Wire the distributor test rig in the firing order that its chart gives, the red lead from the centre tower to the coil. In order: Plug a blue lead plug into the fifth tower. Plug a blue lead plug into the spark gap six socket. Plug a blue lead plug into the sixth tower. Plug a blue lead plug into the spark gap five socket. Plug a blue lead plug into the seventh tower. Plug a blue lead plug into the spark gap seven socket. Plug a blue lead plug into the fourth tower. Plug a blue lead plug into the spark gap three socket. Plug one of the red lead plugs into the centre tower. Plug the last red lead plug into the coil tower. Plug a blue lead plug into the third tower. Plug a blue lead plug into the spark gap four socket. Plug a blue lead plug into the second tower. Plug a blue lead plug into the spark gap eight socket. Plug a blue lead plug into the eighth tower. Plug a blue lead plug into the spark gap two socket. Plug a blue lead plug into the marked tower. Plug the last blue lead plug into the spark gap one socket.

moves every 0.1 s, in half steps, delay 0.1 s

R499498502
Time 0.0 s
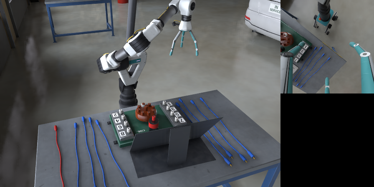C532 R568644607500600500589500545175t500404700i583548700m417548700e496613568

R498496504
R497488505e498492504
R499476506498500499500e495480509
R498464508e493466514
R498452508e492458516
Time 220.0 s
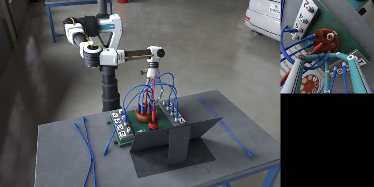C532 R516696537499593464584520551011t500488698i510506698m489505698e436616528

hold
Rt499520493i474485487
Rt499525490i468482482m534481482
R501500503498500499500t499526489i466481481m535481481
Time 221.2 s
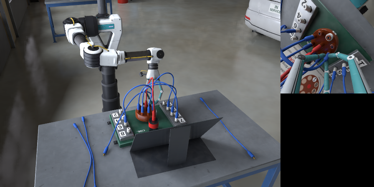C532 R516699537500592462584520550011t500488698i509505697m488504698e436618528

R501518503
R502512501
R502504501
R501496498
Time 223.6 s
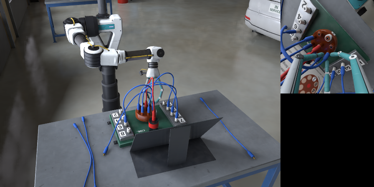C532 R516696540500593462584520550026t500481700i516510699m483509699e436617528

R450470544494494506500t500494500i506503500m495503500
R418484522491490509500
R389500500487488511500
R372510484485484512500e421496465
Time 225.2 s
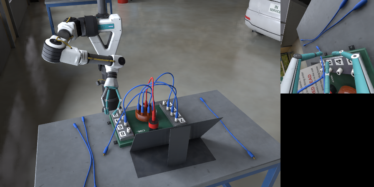C532 R449701510493576436556557561038t500475700i522513699m478512699e387603516

R461516364
R466514364
R467514365e436494509
R472514386e452498509
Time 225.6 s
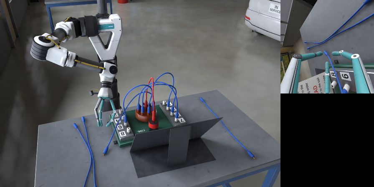C532 R443704490492576435555558560038t500475700i522513699m478512699e378600517

R482516418e471502503
R495518463
R508520506
R515518531
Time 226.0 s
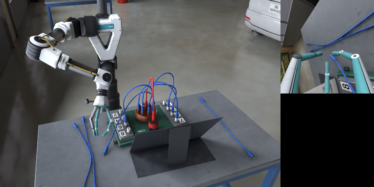C532 R440707477492576435555558561038t500475700i522513699m478512699e373600518

R515512535
R511506526
hold
R504500509
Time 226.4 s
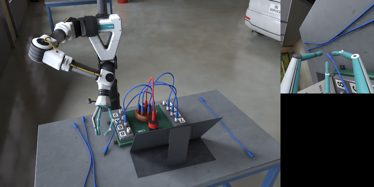C532 R442709481492576435555558560038t500475700i522513699m478512699e375603517

hold
hold
hold
R506506494497500501500
R509514482
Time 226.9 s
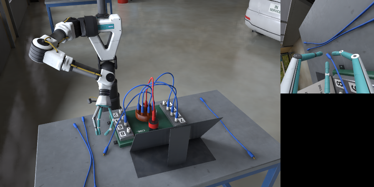C532 R442709482492576435555558560038t500475700i522513699m478512699e376603517

R518528462494498503500e527518496
R526538446492498502500
R530548439489500503500
R531556446489500503500t500501500i499499500m501500500
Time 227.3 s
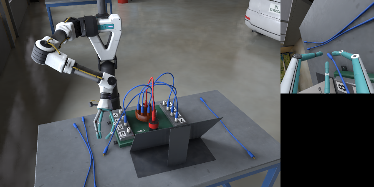C532 R445714475491573433554560559038t500475700i522513699m478512699e382608517

R524554463t500505499i495497499m505497499
R517550484495500502500t500503500i499499500m502499500
R512538499t500502500i499499500m502499500
R508526506t500506498i494496498m507496498e515518501
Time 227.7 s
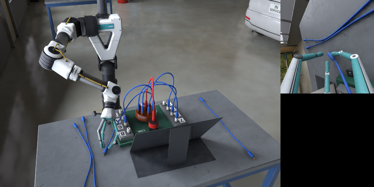C532 R448722469490571430553563556031t500478699i519511699m481511699e387614517

R505516507t500503500i497499501m503498500
R504510505t500499501i501501501m499500501
R501506503t500503499i496498499m504498499
Rt500510497i489494496m512493496
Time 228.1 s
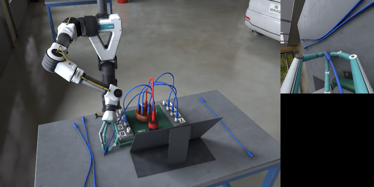C532 R449726469490570429553564556025t500481699i517509699m484509699e389616517

Rt500500501i501502502m499501501
Rt500496502i503503502m497502502
Rt500501499i497499499m504498499
R501500503t500511496i489494496m514492495
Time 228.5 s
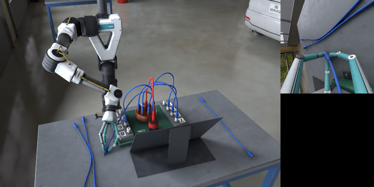C532 R449727469490570429553564556020t500482699i513507698m486508699e389617517

Rt500514496i485491495m517490494
R501496503t500507499i491495498m509495497
R503486504
R502474501t500507498i491495497
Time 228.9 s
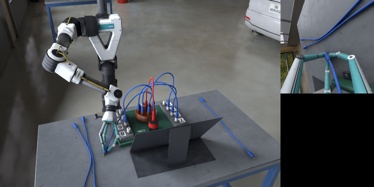C532 R449727469490570429553564556013t500486698i511506698m490506698e389617517

R502454501i490495496m509495496
R501444503m510494496
R503454504
Rt500508497i489494496
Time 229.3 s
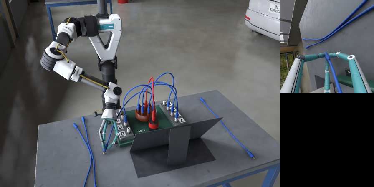C532 R449720469490570430553564556013t500486698i511506698m490506698e387612516

Rm511494496
R501496503i489494495
hold
Rt500509497i488493495m512493495
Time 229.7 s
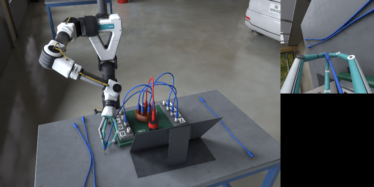C532 R449718469490570430553564556013t500486698i511506698m490506698e386612516

hold
R501496503
R499492511502502496500i487493495m513493495
R496488520506504489500t500510497e475486500
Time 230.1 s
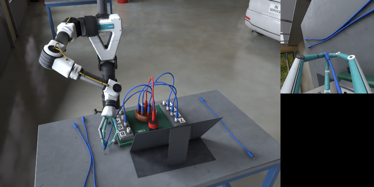C532 R449718470490570430553564556013t500486698i511506698m490506698e386612516

R492480536512510481500m514493495
R488474548518514475500
R487466559522516471500
R486464565524518467500
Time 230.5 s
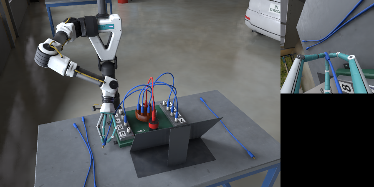C532 R448716475494576435562554557013t500486698i511506698m490506698e381609517

R485462567527520467500
R487462568528522468500e417488520
R489462567528522469500e423488521
R494462567529522470500i486492494m514492494e430488522
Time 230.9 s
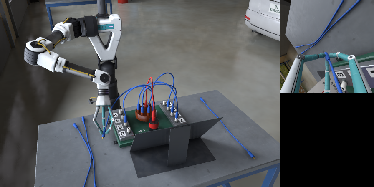C532 R446711487502585447577532555013t500486698i511506698m490506698e367607519

R499462565529522470500e436490523
R507460565531524471500e439496522
R512460563530524473500e449500520
R520460560532524474500e461504518
